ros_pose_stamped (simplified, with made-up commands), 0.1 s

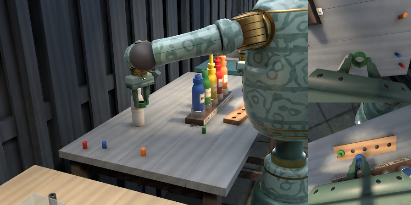R 308 -169 126, 0 1 -100, -25 97 1, 13. L 489 298 131, 1 -1 -100, 2 100 -1, 41. Base. Camera -563 1154 593, 71 -62 -32, -67 -74 -5
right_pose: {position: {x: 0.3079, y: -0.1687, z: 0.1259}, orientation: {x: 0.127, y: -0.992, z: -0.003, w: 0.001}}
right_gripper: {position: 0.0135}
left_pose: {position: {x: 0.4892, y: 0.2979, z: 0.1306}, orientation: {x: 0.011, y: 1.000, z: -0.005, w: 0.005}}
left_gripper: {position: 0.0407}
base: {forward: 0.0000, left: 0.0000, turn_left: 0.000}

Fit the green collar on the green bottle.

right_pose: {position: {x: 0.3155, y: -0.1867, z: 0.1503}, orientation: {x: 0.100, y: -0.995, z: -0.004, w: 0.001}}
right_gripper: {position: 0.0000}
left_pose: {position: {x: 0.4798, y: 0.2492, z: 0.1573}, orientation: {x: 0.024, y: 1.000, z: -0.006, w: 0.003}}
left_gripper: {position: 0.0310}
base: {forward: 0.0000, left: 0.0001, turn_left: 0.000}
